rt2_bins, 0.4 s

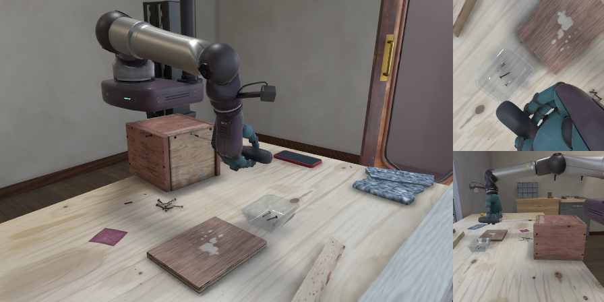R 195 609 154, -84 -6 -54, 54 -1 -84, 22, tips 15 27 124, 23 64 125, 3 65 124, -13 61 121, -28 61 109. Camera 825 1052 422, -73 -60 -32, -64 77 0

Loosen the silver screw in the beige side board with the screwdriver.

0 128 128 128 121 69 129 235 128 128 128 128 127 128 128 128 128 128 128 128 128 128 128
